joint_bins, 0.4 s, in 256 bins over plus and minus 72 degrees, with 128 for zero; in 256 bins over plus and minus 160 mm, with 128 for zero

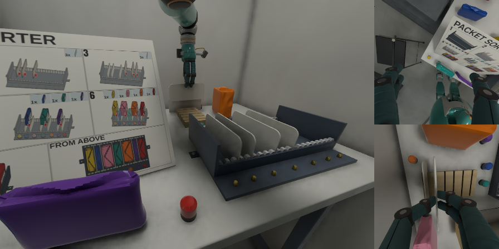R joints 107 20 100 56 92 96 -25, 576 -475 142, -1 0 -100, -88 48 1, 0, tips 0 -7 144, 12 7 146, -12 6 146. L joints 121 58 -65 79 -72 113 -36, 507 169 357, 0 0 -100, 0 -100 0, 126, tips 0 75 145, 12 -74 147, -12 -74 147. Torso joints 447. Base. Head -45 24. Camera 171 -65 203, 65 -64 -41, -71 -71 0

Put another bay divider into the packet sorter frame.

143 125 125 154 113 137 125 0 128 128 128 128 128 128 128 128 128 128 128 128 128 128 128 128 255 128 128 128 128 128 128 128 128 128 128 128 128 128 128 128
